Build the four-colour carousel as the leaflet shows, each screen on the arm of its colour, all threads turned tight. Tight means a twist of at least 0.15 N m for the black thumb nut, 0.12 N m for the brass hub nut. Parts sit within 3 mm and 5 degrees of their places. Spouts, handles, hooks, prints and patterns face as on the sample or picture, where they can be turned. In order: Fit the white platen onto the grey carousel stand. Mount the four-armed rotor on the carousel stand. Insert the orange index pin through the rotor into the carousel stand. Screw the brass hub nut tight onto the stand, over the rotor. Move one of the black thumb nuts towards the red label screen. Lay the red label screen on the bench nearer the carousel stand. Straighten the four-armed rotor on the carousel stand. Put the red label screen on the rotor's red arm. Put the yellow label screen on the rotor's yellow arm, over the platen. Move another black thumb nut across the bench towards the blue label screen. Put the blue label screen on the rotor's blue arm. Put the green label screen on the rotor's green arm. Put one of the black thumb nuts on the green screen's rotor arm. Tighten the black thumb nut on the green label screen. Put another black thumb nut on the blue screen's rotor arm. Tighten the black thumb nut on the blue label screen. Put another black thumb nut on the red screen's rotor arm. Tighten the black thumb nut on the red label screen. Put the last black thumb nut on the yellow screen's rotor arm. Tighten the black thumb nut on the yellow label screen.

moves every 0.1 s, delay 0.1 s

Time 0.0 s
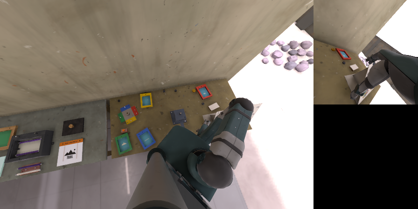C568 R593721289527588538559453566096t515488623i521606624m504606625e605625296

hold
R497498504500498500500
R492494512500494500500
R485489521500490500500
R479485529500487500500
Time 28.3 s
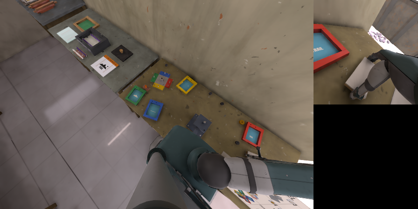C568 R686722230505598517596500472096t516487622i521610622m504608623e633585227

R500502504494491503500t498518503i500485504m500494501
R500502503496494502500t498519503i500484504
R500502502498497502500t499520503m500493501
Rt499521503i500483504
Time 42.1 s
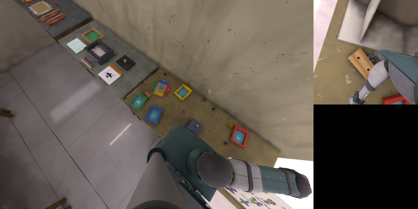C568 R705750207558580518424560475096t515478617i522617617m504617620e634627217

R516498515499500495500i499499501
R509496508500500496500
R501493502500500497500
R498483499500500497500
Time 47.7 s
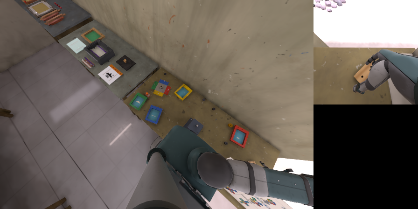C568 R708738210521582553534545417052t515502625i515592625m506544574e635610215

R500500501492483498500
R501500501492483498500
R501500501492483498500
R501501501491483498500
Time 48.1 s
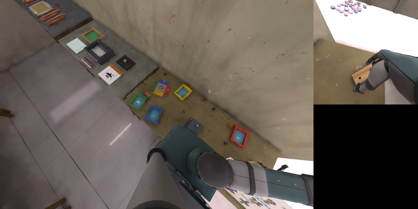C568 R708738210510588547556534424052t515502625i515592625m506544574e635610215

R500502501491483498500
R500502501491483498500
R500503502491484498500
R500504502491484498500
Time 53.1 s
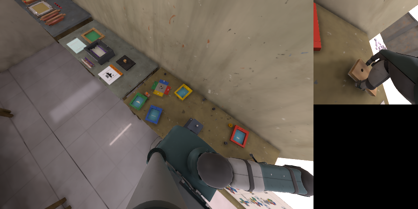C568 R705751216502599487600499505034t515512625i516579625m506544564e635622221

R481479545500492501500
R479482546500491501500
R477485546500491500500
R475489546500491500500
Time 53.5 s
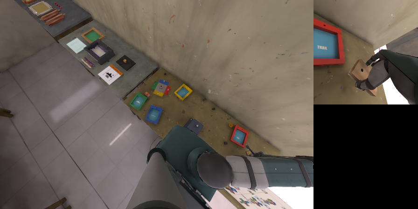C568 R697742234503599487598499518035t515512625i516579625m506545563e637608230

R472493547500491501500
R470497546500490501500
R468500544500490500500
R466501543500490500500
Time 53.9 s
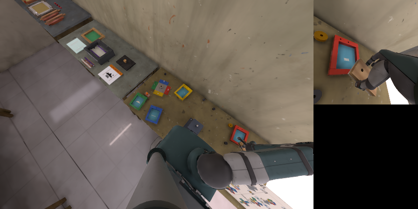C568 R684740253505599487595500532035t515512625i516579625m506545563e636602242

R464502541500490500500
R462507540500490501500t503528495
R461512537500490501500
R461518534500490500500
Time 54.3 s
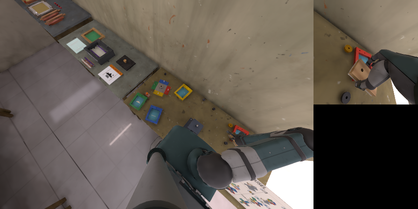C568 R669742270506599488589500546035t515512625i516579625m506545563e633601255

R462521531500491500500
R465522525500492500500
R471520520500493500500
R480518514500495500500
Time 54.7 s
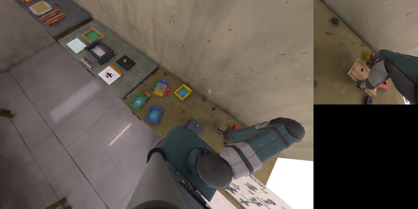C568 R654751281508599489582500558035t516512625i516579625m506545563e629609266

R489516509500497500500
R495514504
R498512501
R500507500
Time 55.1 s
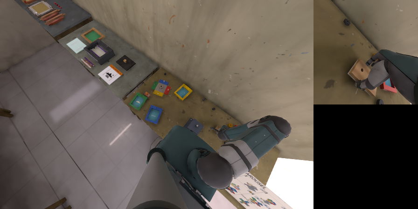C568 R649758284509599490579500561035t516512625i516579625m506545563e627616270

hold
hold
R500501501499497499500
R500501501497494497500
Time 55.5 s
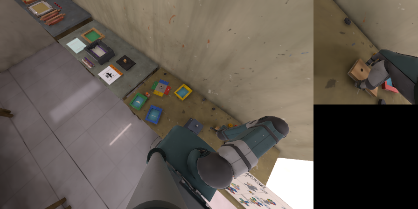C568 R650759284509599489579500561035t516512625i516579625m506545563e627618270

R499501501495490495500
R498501501493487494500
R498501501492486492500
R497501501492485491500
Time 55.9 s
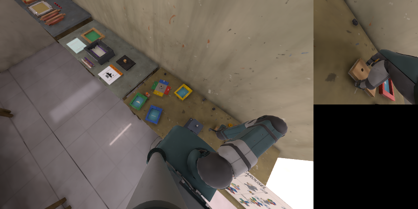C568 R650759284518597483569500573035t517512625i516579625m506545563e627618271

R497501501492485490500
R497502501493486489500
R497502501493486489500
R497502500493487488500
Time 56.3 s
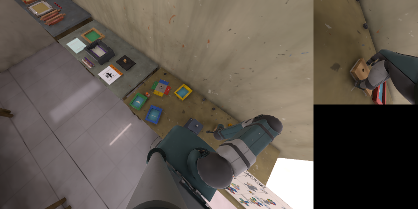C568 R649759285537591479552499586035t517512625i516579625m506545563e625621273

R497502500494487487500
R497502500494488486500
R497503500495489485500
R498503500495490485500
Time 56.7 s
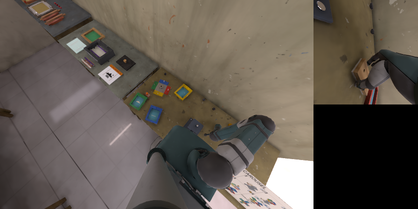C568 R649759284560578480533499594035t517512625i516579625m506545563e623629274

R498503500496491486500
R498502500496493488500t500528495
R498502500497495491500
R499502500498496493500t500521497i501479496
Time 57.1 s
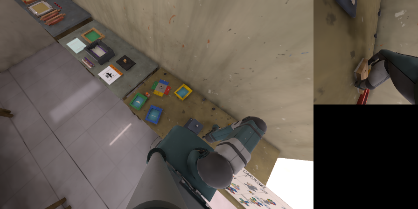C568 R648759284573566483523500597035t517512625i516579625m506545563e622634274

Rt500507499i500493499
Rt500499500i500501500
Rt501497500i501503500
Rt501495500i501505500
Rt500493500i501509500m500499505
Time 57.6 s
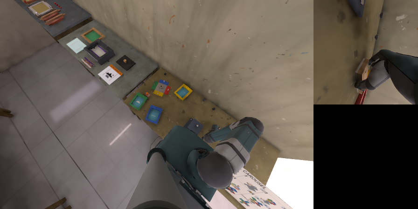C568 R648759284576562484521500598038t516510625i515581625m506545563e621637274

Rt499495500i500507500m500498507
Rt499498500m500498508
Ri499500500m500500506
Rm500501504
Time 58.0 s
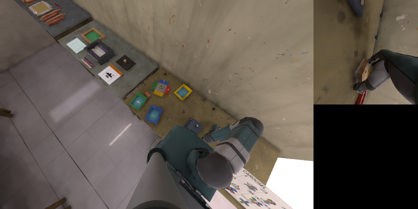C568 R648760284576562484521500598047t516504625i516589625m506543569e621637274

Rm500501503
hold
hold
R494499503500499500500
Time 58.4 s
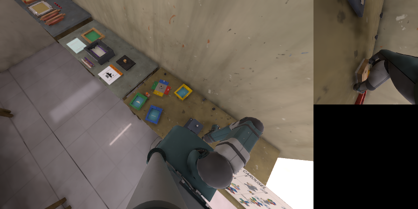C568 R648760284576562484521500598046t516505625i515588625m506544574e621637274

R490499505501498500500t499504500i500495500
R492499504
R497500501500499500500i500495500
Rt500503500i500495500
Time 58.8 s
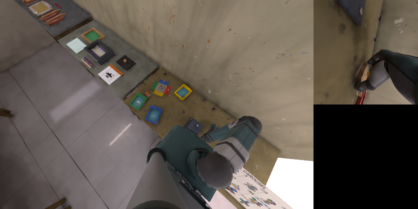C568 R646759286577562486519499598042t515507625i515584625m506544574e620637276

Rt500503500i500495500
Rt500503500i500495500
Rt500499500i500499500
Rt501508499i501491499m500500499
Rt501519498i502482497m500500497
Rt502528496i503474495
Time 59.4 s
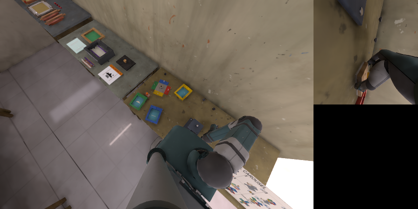C568 R646759286577562486519500598038t515509624i515579625m506544574e620637276

Rm500500497
Rt502528495i503473494m500500497
Rm500500497
Rm500500497
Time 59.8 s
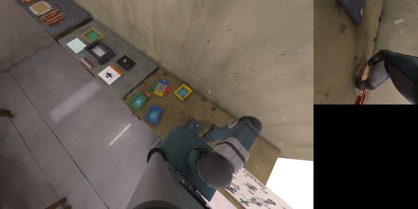C568 R646759286577562486519500598035t515511624i516578625m506544570e620637276

Rm500500497
R500500500
R501497500501502503500m500500497
R501493500502504507500
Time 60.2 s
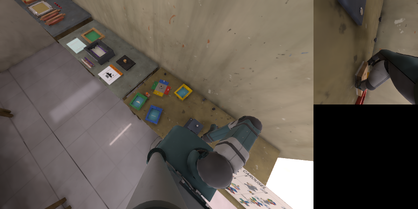C568 R645759286576563485519500598035t515511624i516578625m506544566e620636276

R502488501503506511500t502528495m500500497
R502485500503508513500
R503484500504509515500
R503485500505511515500m500501499
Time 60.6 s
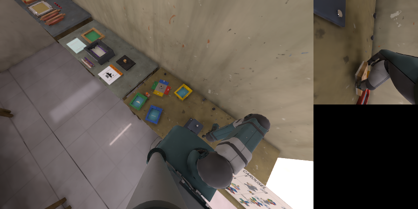C568 R646755286566573482527499596035t515511624i516578625m506544564e622627276

R503486500506512514500
R503486500506512514500
R503487500506513513500
R503489500506513512500
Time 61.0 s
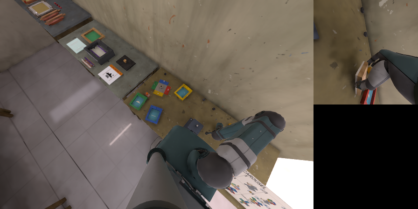C568 R646750286545587480543499590035t515511624i516578625m506545563e624615276

R503490499507514511500
R503490499507515510500
R502491499507515510500
R502491499508515509500
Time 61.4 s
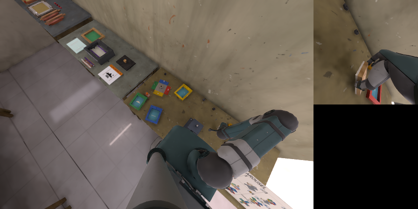C568 R646746286525595482561499579035t515511624i516578625m506545563e625606274

R502492498508515508500
R503493498508515507500
R502494498509516507500
R502494498509516506500
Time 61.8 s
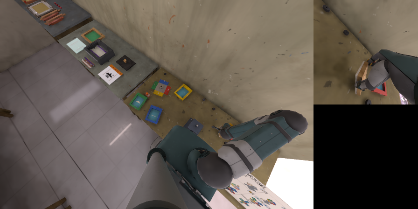C568 R647742286509599490577499563035t515511624i516578625m506545563e626602272

R501494498509515505500
R501495497509516505500
R501496497510516505500
R501496498510516504500
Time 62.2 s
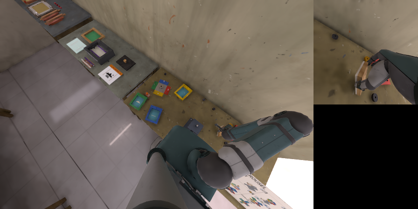C568 R647740285500600503590499543035t515511624i516578625m506545563e627600270

R501496498511515503500
R500496497511515502500
R500497497511515502500
R500498497512515502500
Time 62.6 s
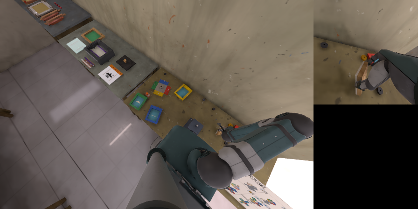C568 R647738285497598519598499521035t515511624i516578625m506545563e627600269

R499499497512515501500t503528495
R499499497513514500500
R499499497513514499500
R498500497514513499500
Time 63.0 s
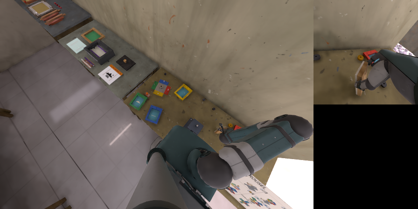C568 R647737285503592540600499496035t516511624i516578625m506545563e629604267

R498501497514513498500
R499501497515512498500
R499502498515511497500
R498503498515510496500
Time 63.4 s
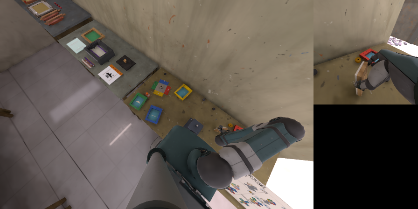C568 R647737284514581557597500477035t516511624i516578625m506545563e629612267

R498504498516510495500
R498504498517509494500
R498505498516508493500
R498506498516507493500
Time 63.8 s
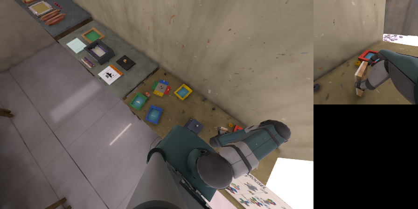C568 R646738284526566570594500465035t516511624i516578625m506545563e629621266

R499507498515506493500
R499507499513504494500
R499506499510503495500
R499504499507502497500
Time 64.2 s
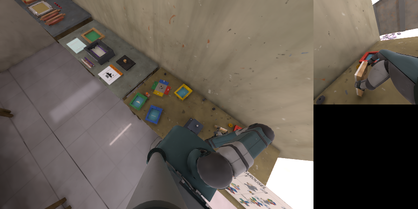C568 R646740284538546580590500457035t516511624i516578625m506545563e626635265

hold
hold
hold
R499502497498500501500
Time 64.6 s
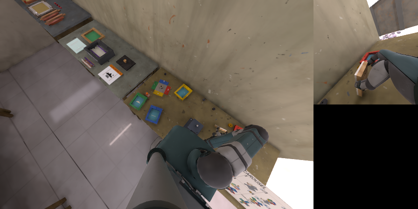C568 R646741284541540582590500456035t516511624i516578625m506545563e625639264

R497504495496500502500
R497504493495500503500
R496504492494500503500
R496505492494500503500
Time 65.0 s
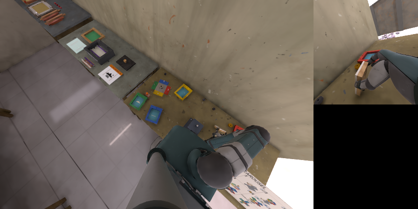C568 R645743282539546579590500456035t516511624i516578625m506545563e626638263

R496507491494500503500
R496508492494500503500
R496508493493499503500
R498507494493499503500
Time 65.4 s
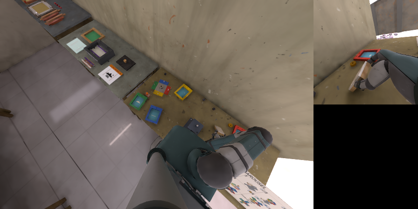C568 R643746278537554575590500456035t517511625i517578625m506545563e627637262

R498507495494499504500
R498506496494499504500
R499506496494498503500
R499505497494498503500
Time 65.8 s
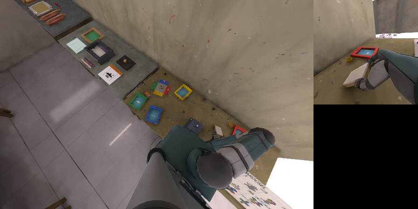C568 R642749275533563570591500458035t517511625i516578625m506545563e628636260

R499505497494498503500
R499506498494498503500
R499506498494497503500
R499506498494497503500
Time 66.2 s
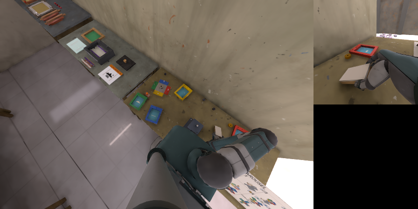C568 R641751274529570566592500460035t517511625i516578625m506545563e629634260

R499506498494497503500
R499507498494497502500
R499507498494497502500
R499507498495497502500
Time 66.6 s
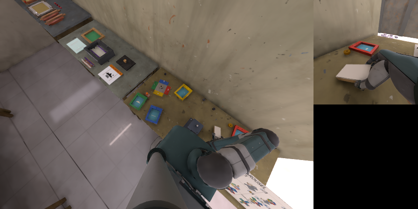C568 R641754273524576560593499464035t517511625i516578625m506545563e629633259

R500507499495497502500
R500508499494497502500
R500507500494496503500
R500505500494496502500
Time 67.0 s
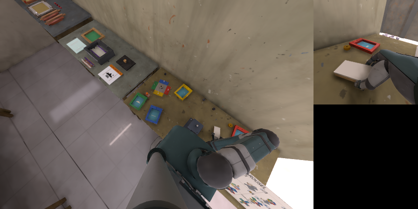C568 R640758272519581555595499469035t517511625i516578625m506545563e629633258

R500503500493495502500
R501502501491493503500
R501500502489490503500
R501499503488488502500
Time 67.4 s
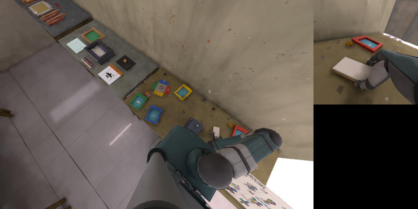C568 R640759272511588547597500478035t517511625i516578625m506545563e630631259

R501499502487487502500
R501499502488488502500
R501499502490489501500
R501499502493492500500
